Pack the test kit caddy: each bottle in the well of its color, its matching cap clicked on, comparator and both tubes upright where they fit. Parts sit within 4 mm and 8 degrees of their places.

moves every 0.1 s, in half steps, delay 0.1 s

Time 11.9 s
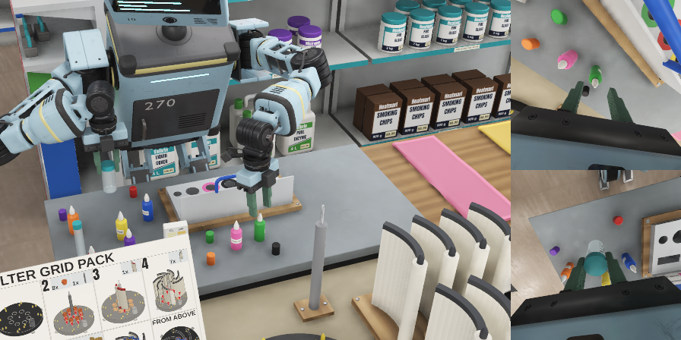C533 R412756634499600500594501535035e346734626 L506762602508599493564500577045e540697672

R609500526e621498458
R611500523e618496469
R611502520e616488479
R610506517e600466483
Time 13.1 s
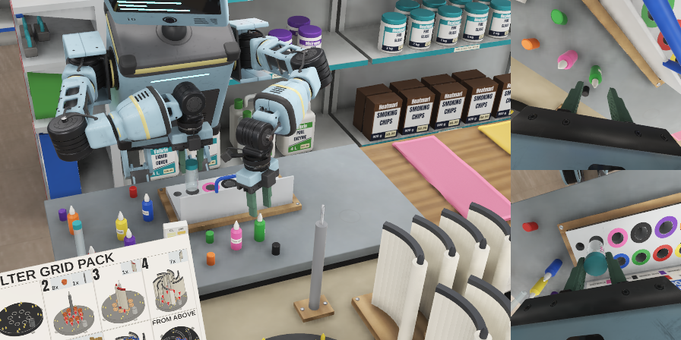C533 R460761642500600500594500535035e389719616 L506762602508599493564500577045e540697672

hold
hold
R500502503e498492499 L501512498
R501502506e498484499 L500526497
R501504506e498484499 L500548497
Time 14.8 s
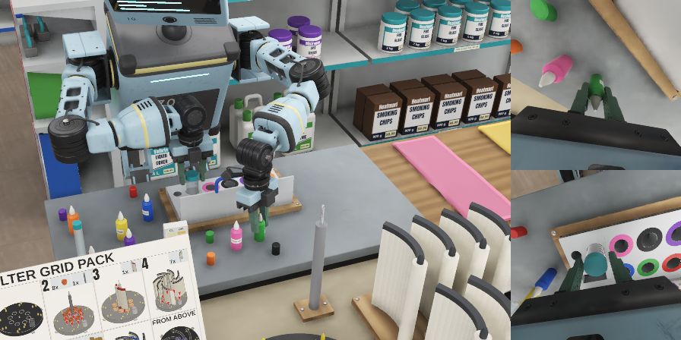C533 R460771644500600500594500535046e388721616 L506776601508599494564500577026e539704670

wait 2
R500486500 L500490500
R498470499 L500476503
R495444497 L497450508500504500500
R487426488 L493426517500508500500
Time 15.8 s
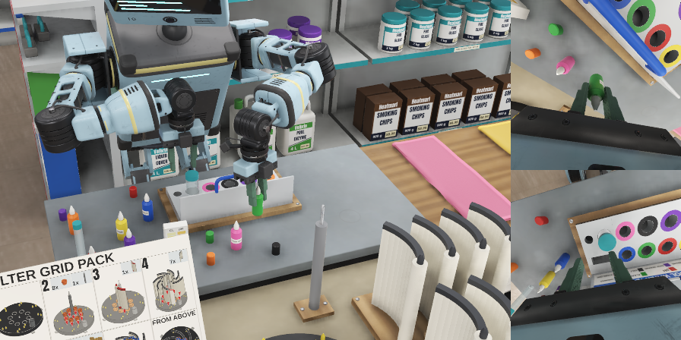C533 R451755635500600500594500535040e375713616 L504753608507599492571500570026e543690676

R419492420 L484408543500518500500e512450531
R419492420 L481418548500520500500
R421492422 L474442557500524500500
R421494422 L470474567503528500500
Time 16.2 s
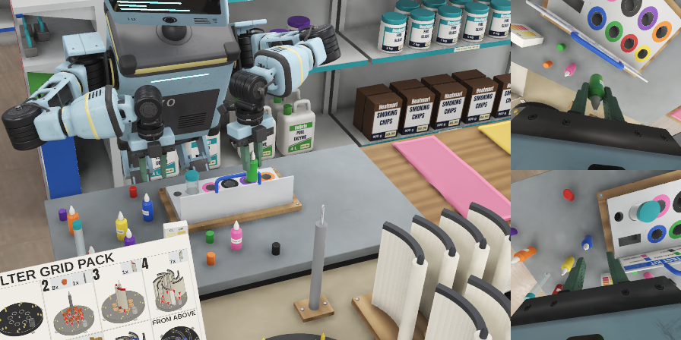C533 R433753617500600500594499535039e356714620 L500735618506599491580501559026e547681683

R421492422e437492524 L470500570503530500500
R421492422 L472522566500528500500
R422492423 L480554549500520500500e519514508
R422494420 L488582531502512501500e514528498
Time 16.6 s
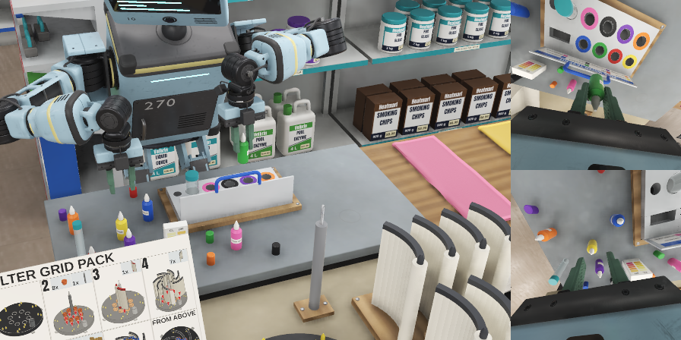C533 R416752601501600500594499535039e343713625 L494736633505599490591500541026e552681687

R422498420 L492596519502508501500e508536489
R426504425 L492598514500506500500
R443518442500500500500 L494584513499504502500
R462532461 L496572509500504500505
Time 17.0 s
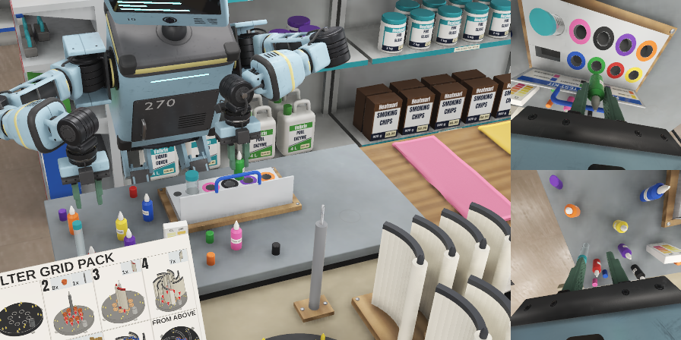C533 R399752584500600500594500535039e337714628 L492757637504599490593500536026e553690684

R482532480 L499546504500502500500
R495522494 L500524500
R502512501
hold
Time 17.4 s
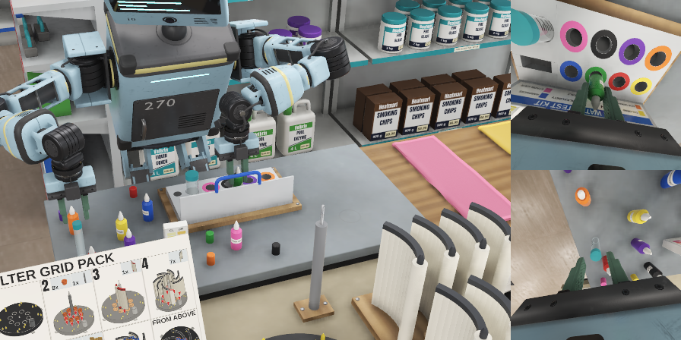C533 R396757580500600500594500535039e337715629 L492765638504599490594500535026e554693683

hold
R500500500
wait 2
R500506500 L500500500
R498514499 L500502500
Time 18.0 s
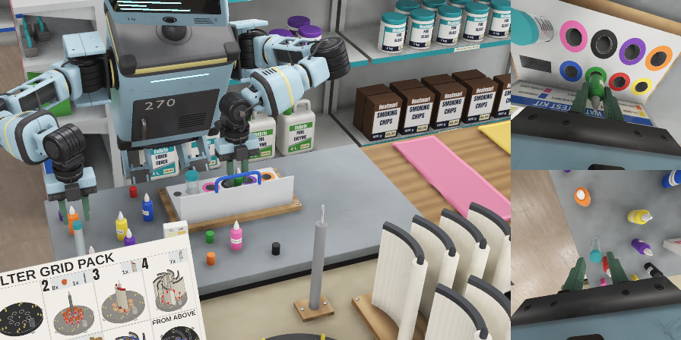C533 R396758580500600500594500535039e337716629 L492766638504599490594500535026e553693683

R500524497 L500508497
R501530498 L500514497
R501526498 L500520497
R500518500500500500494 L500524500
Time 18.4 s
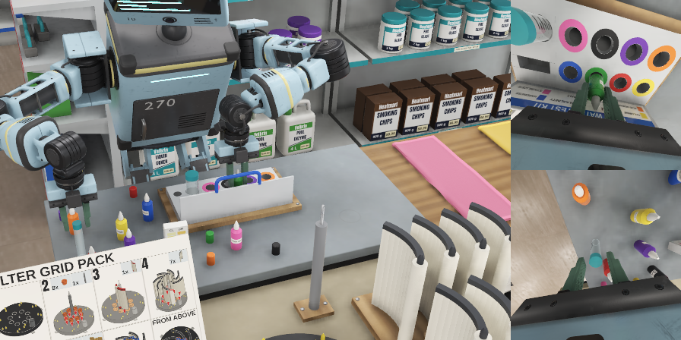C533 R396764580500600500594500535039e336718629 L492768637504599490594500535026e553695682

L499530502e495506494
R500502500500500500494 L499532502e495508494
Re500494500 L500524500
R500500500500500500494 L500514500
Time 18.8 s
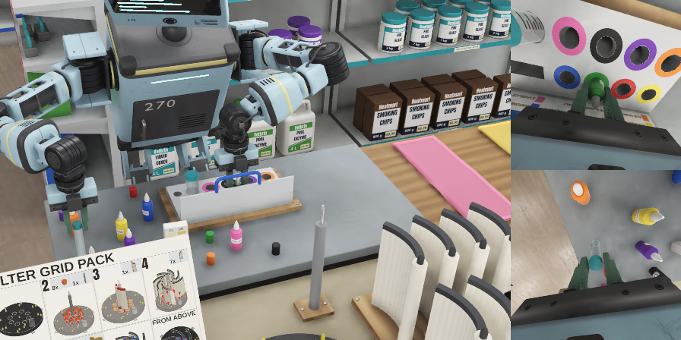C533 R396765580500600500594500535027e336718629 L491775638504599490594500535026e553697681

L500506500
R499504502502500501494 L502506501500500500511
hold
R500500500500500500494
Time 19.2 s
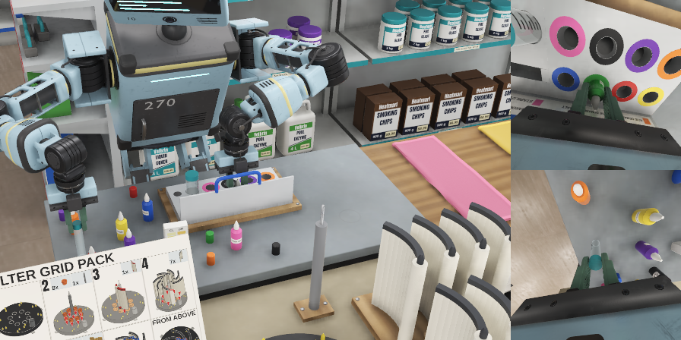C533 R396765580500600500594500535021e336718629 L491775637504599490594500535026e552697681

hold
hold
hold
hold
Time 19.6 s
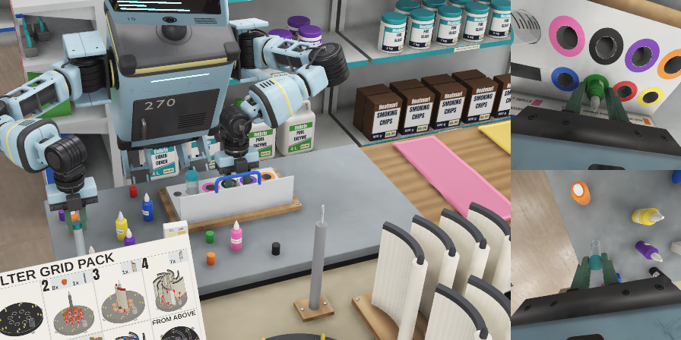C533 R396765580500600500594500535021e336718629 L492775637504599490594500535037e553697681

hold
R500492500 L500492500500500500508
R500478503 L500480500
R506460516 L500458497
R512450535 L501438496
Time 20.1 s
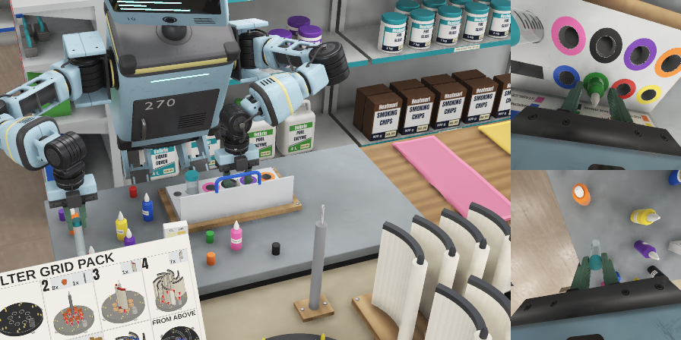C533 R396762581500600500594500535021e336717629 L492773637504599490594500535045e553696681

R520458561 L500424490500498500500
R530470585 L500418483500496500500
R538478596 L500418476500496500500
R545482599 L500424468500494500500
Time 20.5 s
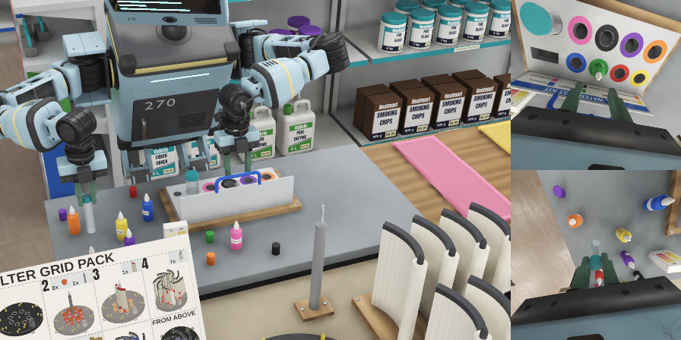C533 R402753598500600500594500535021e334714630 L492754634504599490593500537045e552688684

R553482594 L501442454500492500500e474476489
R559480589500500500500e534484480 L502466438500490500500e465486477
R567480585e549480473 L503490424500488500500e460500469
R575482581e565480468 L502508418500486500500
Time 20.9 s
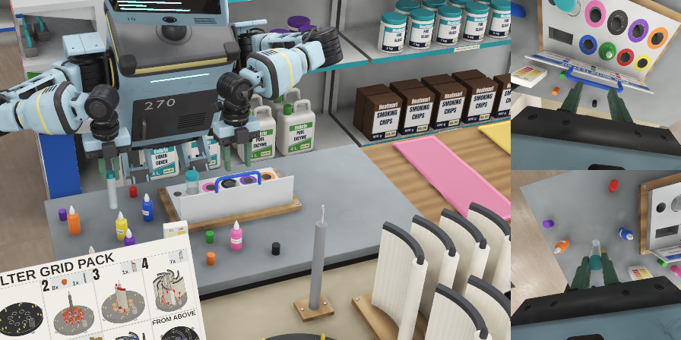C533 R413749616500600499594500535021e338712628 L492745623504599490591500542045e547685681

R584488572 L502526418500486500500
R588496563 L501538422498488499500
R591508558 L502550425498488499500
R593520552 L503554431498488499500
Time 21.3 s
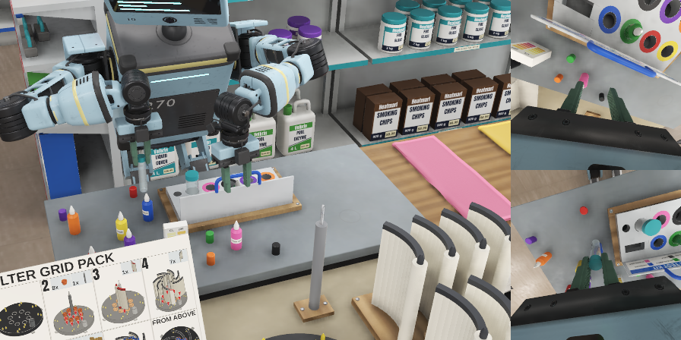C533 R434747632500600500594500535021e360709619 L491752604505600492585500552045e535692670

R586528544 L502552438498490499500
R573528535501500498505e577504491 L502546450498492499500
R544522521 L500532468498494499500
R520514510 L499518484
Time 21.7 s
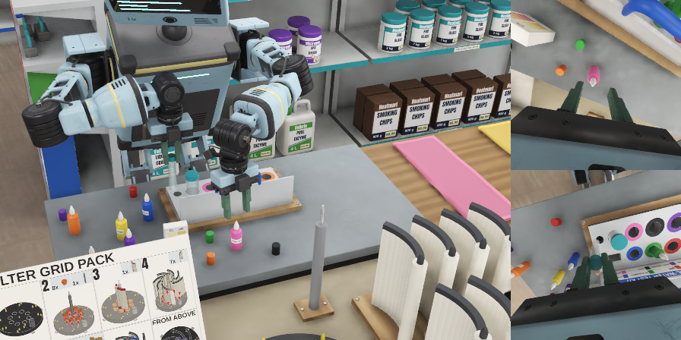C533 R450753640500600500594500535021e377710616 L492761593506599492582500558045e526700665

L499508494
hold
R500500500
hold
hold
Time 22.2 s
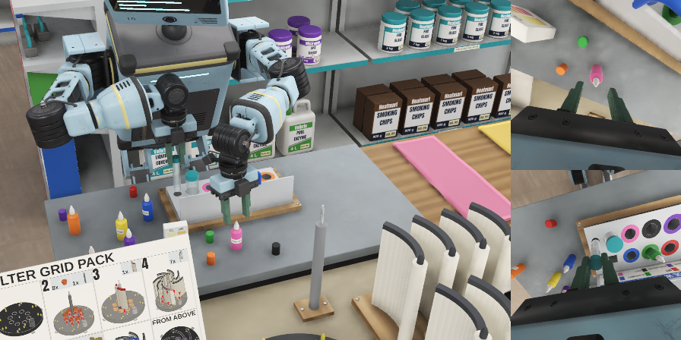C533 R450754640500600500594500535021e378711616 L492762592506599491582500558045e525701665

hold
R498504499 L500508500
R498508499 L500516500
R500516500 L500530500
R500524500 L500542500
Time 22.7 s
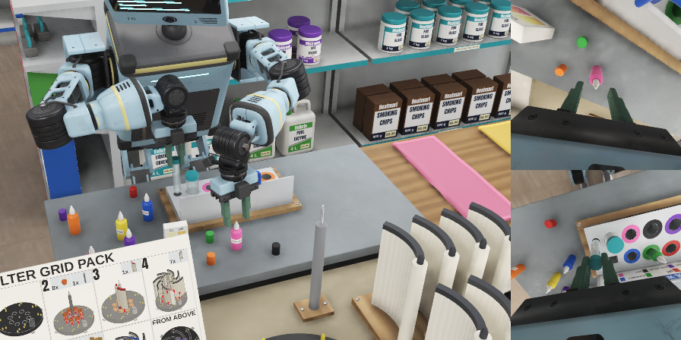C533 R450756640500600501594500535021e378712616 L492766592506599491582500558045e526703664

R501534498 L498550499e497518498
R501536498 L498550499
R500528500 L500534500
R500518500 L500518500
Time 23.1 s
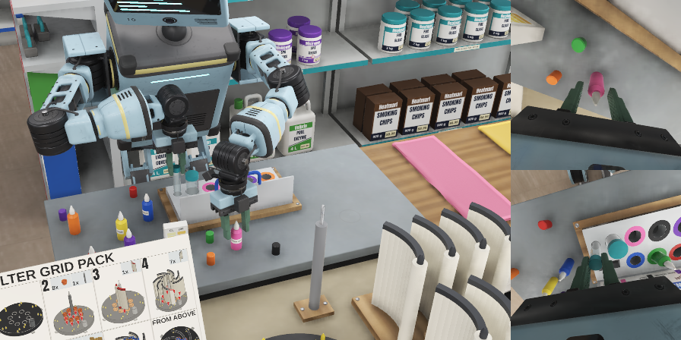C533 R450763640500600501594500535021e377716616 L491775592506599491582500558045e525707664

L500508500
hold
hold
L501500498500500500494
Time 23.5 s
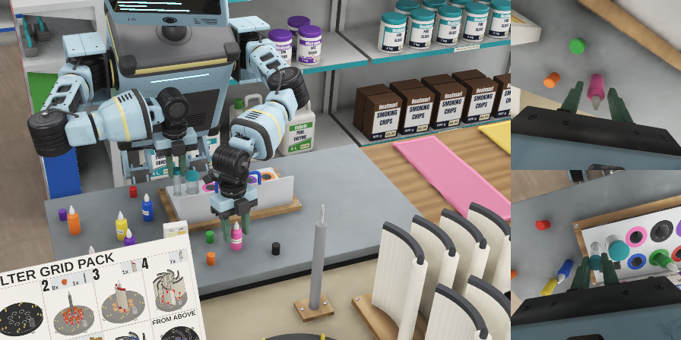C533 R450764640500600500594500535021e377717616 L491776592506599491582500558045e525708664

hold
L500500500500500500494
hold
hold
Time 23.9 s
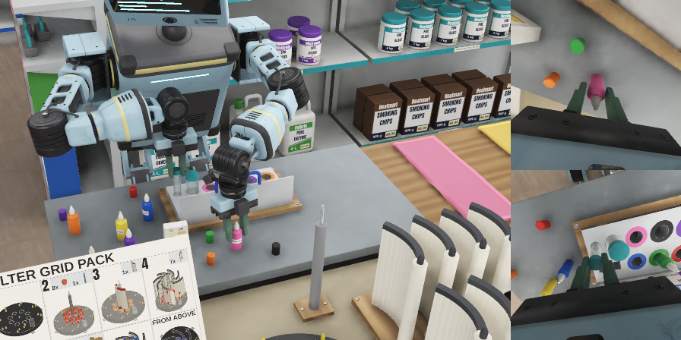C533 R450764640500600500594500535021e377717616 L492776592506599491582500558034e525708664

R500502500500500500511 L500500500500500500494
hold
L500500500500500500494
hold
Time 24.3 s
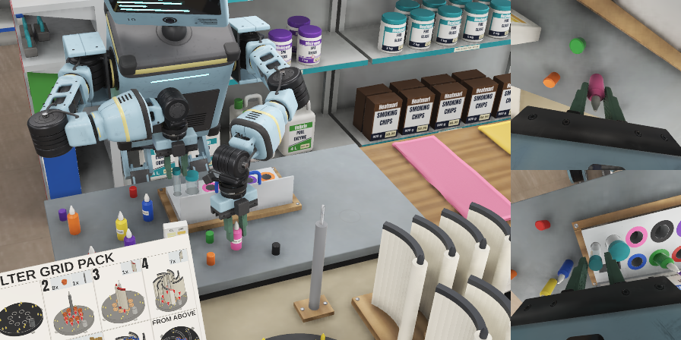C533 R450764640500600500594500535032e377717616 L491776592506599491582500558027e525708664

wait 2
L500500500500500500494
hold
R500500500500500500513
R500492500
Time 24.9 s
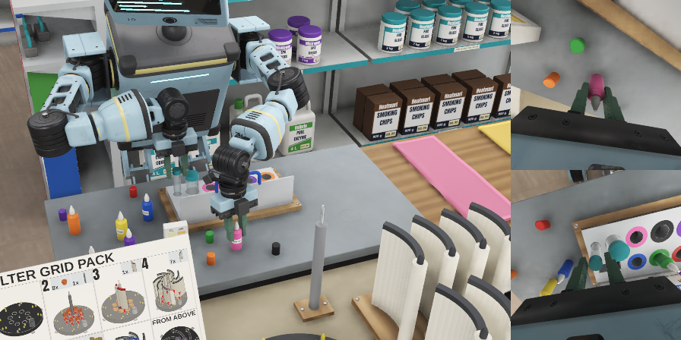C533 R450764640500600500594500535036e377717616 L492776592506599491582500558026e525708664

R500478500
R499460487
R496446470
R494458439
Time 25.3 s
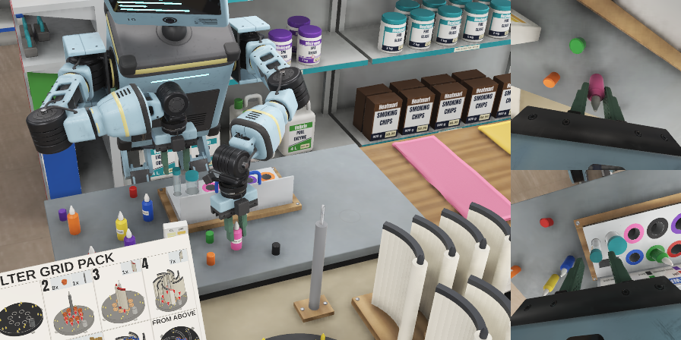C533 R450756637500600500594500535045e376713616 L492776592506599491582500558026e525708664

R492480411
R491498395e479496502
R491504388e482496502
R493506389 L500492500
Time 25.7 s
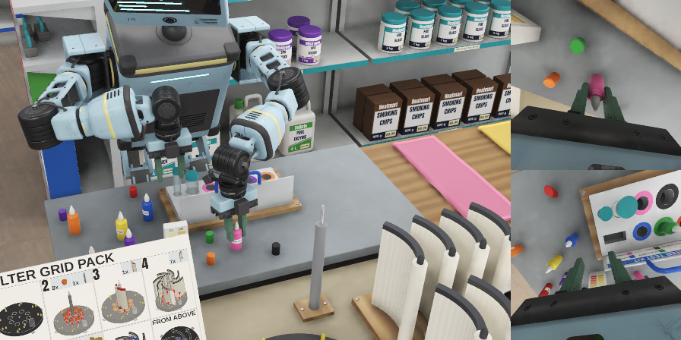C533 R448754618500600501594500535045e373712616 L491776592506599491582500558026e525708664

R493508389 L502482501
R492512391500500500500 L497458508500502500500
R493518389 L493434517500506500500
R493520389 L491418530500510500500e522446518
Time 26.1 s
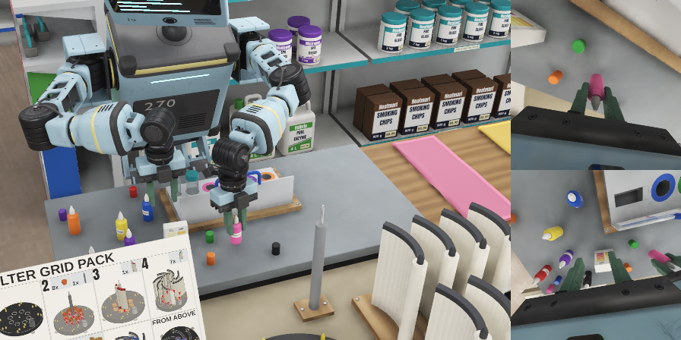C533 R446756594500600501594500535045e373712616 L491770593506599491582500557026e526705664

R493520392 L484414543502514501500e524438522
R494524398 L482412549502516501500
R496530409 L483414552502516501500
R498526437 L482416553500516500500
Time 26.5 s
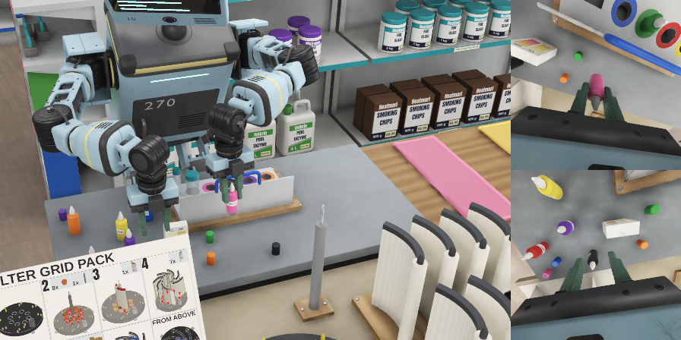C533 R444761569500600501594500535045e384714616 L487749604505599490589500546026e533690670

R499520467 L481420555500516500500
R501512488 L475438566502520501500e517456527
L471464575503524500500e524468529
R502502501500500500500 L471494582501526498500e527484524
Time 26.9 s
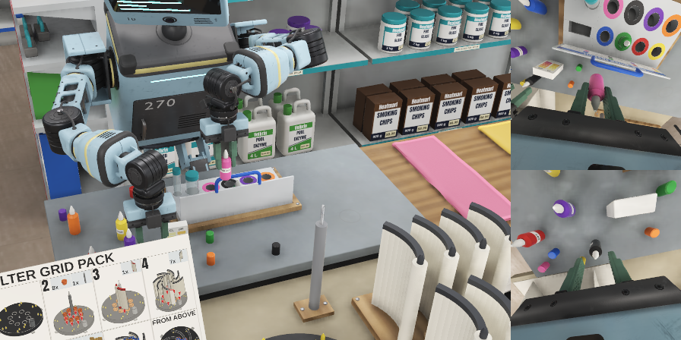C533 R443764564500600500594500535045e386714616 L483736616503599490594500535026e536683675

R501500498 L471516582500526500500e528496520
L472544573502524501500e523512509
L476568564502520501500e519522501
L478580558502518501500e515528496
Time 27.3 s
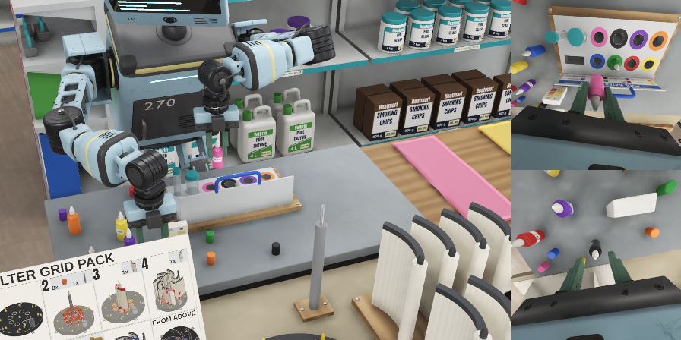C533 R444764564500600500594500535045e387714616 L477745635502599489599500515026e543683679

L479582557502518501500e512530494
L480580552500516500500
L483572544500514500505
L488550531500510500500
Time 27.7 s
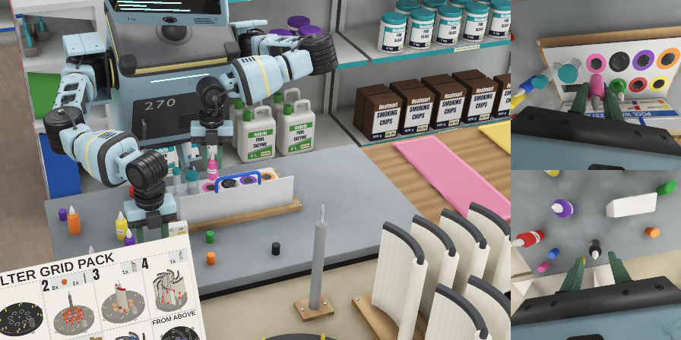C533 R444764564500600500594500535045e387714616 L473762646501599489600500503026e544690677

L494528515
L498510503
L500504500
hold
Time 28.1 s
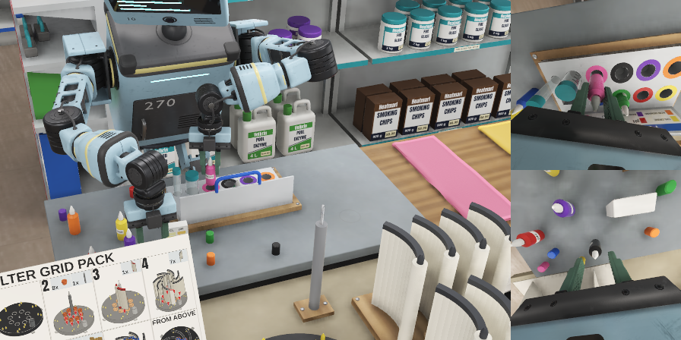C533 R444764564500600500594500535045e387714616 L472765648500599489600500501026e544692676

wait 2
R500506500 L500502500
R500516497 L500508500
R498532496 L502518501
R499542494 L502526501
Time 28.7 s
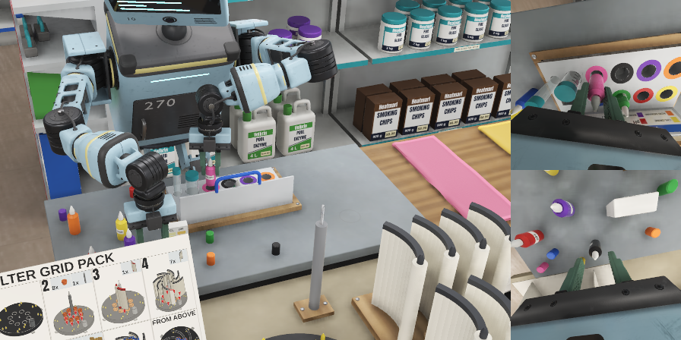C533 R443766564500600500594500535045e387716616 L472767648500599489600500501026e544693675

R501550496 L500534500
R501550498 L497536500e496516492
R500536500 L500530500e496508495
R499522502 L500518500e500506497
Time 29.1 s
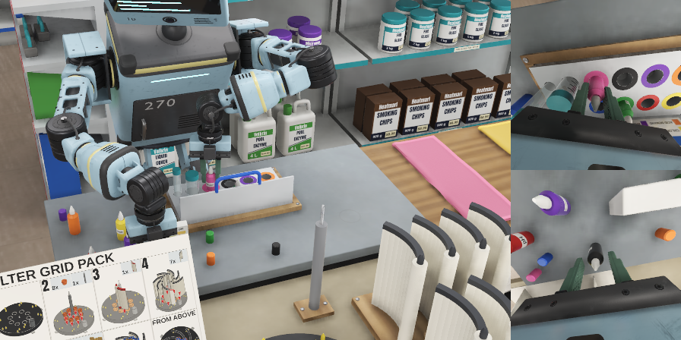C533 R443776563500600500594500535045e388720616 L472773648500599490600500501026e543696674

L500508500
hold
hold
R500500500500500500494
